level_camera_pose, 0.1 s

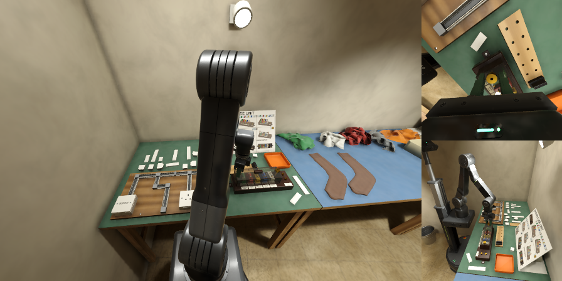R 149 593 494, 0 100 0, 35 0 94, 30. Base. Camera 704, 0 61 79, 100 0 0
R537648374500600500535500594030 B500500500

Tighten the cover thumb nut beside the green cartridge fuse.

R537648374500600500489500599030
